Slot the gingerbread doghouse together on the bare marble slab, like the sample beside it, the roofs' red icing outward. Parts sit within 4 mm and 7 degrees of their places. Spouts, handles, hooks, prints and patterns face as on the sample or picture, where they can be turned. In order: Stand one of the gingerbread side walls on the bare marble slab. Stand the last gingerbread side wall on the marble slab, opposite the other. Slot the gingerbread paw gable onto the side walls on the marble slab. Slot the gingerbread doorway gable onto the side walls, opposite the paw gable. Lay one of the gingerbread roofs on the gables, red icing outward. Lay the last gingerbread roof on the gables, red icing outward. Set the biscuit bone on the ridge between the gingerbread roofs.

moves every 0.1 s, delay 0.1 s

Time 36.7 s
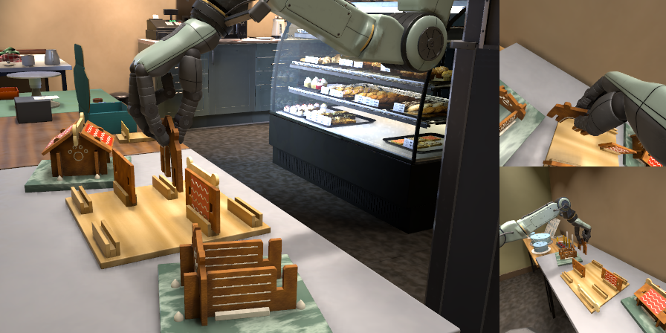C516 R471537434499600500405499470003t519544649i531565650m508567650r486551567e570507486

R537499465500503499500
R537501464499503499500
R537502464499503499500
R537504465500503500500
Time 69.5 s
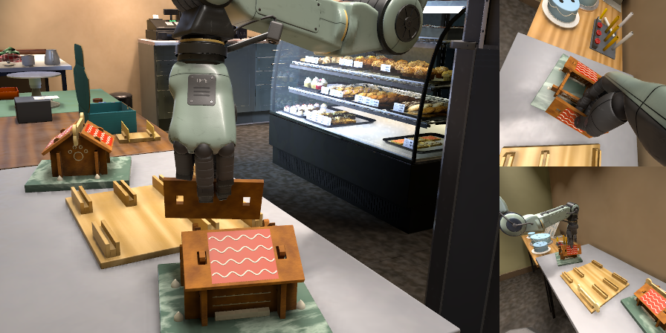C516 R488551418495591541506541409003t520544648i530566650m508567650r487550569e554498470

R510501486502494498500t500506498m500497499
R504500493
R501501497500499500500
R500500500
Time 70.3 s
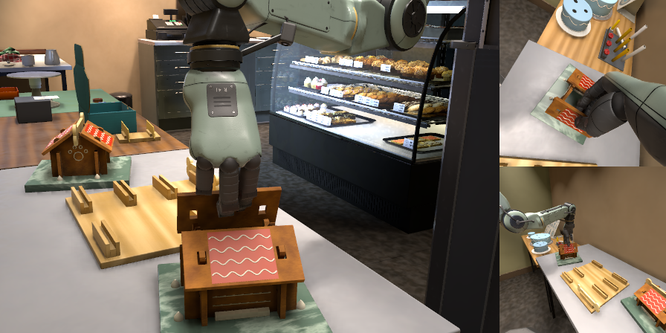C516 R493552410492590542516543411003t519544648i530566650m508567650r487550569e554496466

hold
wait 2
R501500499501501500500
R501502498
R501504496501501501500
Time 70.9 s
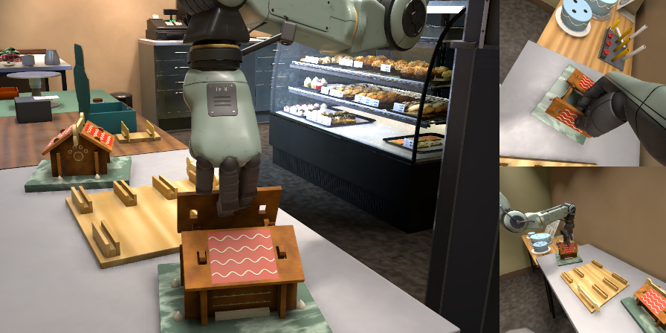C516 R493552410493590543516543411003t519544648i530566650m508567650r487550569e554496466

R501505495
R501504496499501500500
R501503497497501500500
R501502498493500499500
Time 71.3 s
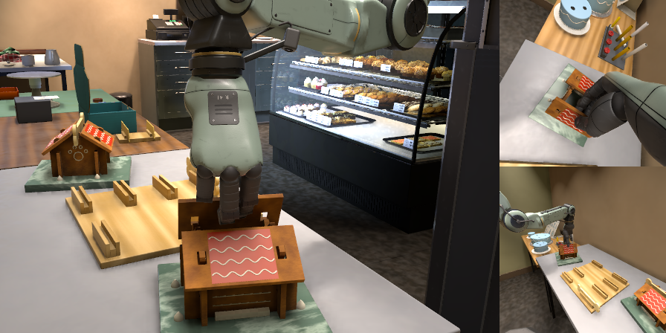C516 R493554408493590543514544411003t519544648i530566650m508567650r487550569e554496465

R500501499491500498500
R500501500490500498500
R500500500489500498500
R500501500489500498500
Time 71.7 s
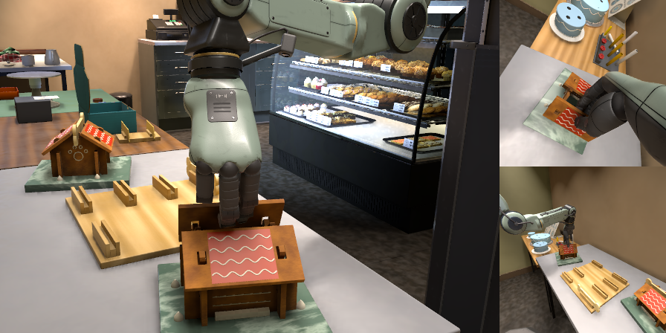C516 R494555407495595532515532407003t519544648i530566650m508567650r487550569e555498469

R500501499490500499500
R500501499492500499500
R501501500494500499500
R500501500496500499500
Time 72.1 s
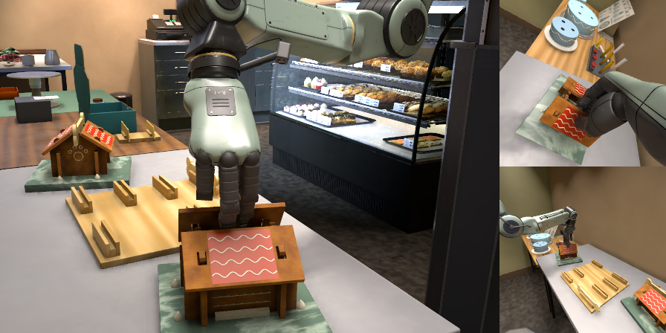C516 R494555406497598518515518403004t519544648i531567651m508567651r487550569e557500473

hold
R500500499
hold
Rt500504499i500496498
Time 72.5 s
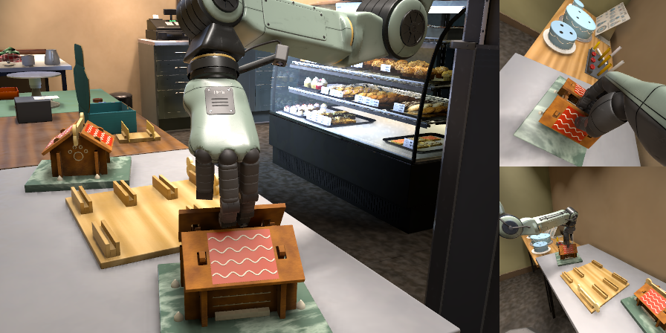C516 R494555406498599515515515402004t519544648i531567651m508568651r487550569e557500474

R500501499499500500500t500501500i500499500m500499500
R500501500498500500500t500499500i500501500m500501500
R500500500497500499500
R500500500496500499500t500499500i499500500m500501500
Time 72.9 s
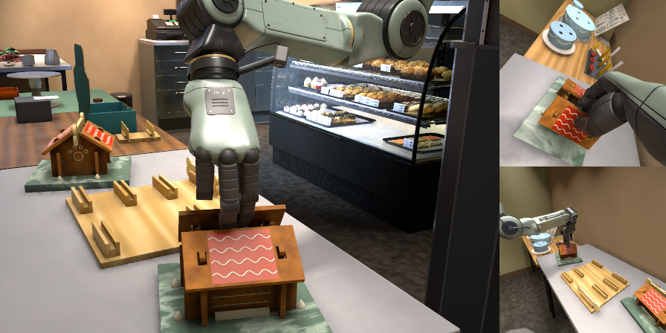C516 R494556406498599513515513402007t519543648i531569651m508569651r487550569e557500474

R501500500496500499500t500499500i500501500m500501500
R501500500496500499500t500498500i500502500m500502500
R500499499t500498500i500502499m500502499
R500499498
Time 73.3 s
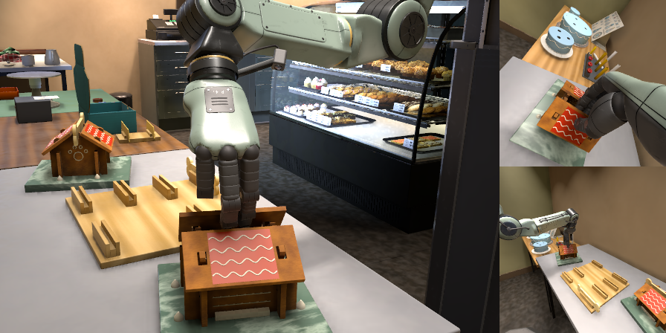C516 R494556406499600507516507401010t519541648i531570651m508571651r487550569e557501476

R501498496
R501498496t500501500
R500498497t500502500i500499500
R500498497t500503500
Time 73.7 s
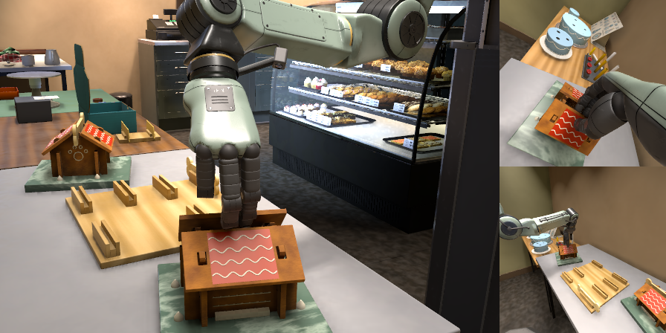C516 R494555404500600507516507401012t519540648i531571650m508572650r487550569e557501475

R501497497
R501496497
R500494498i500501500r500500501
R500491499t500499500i500502500m500501500r500499505
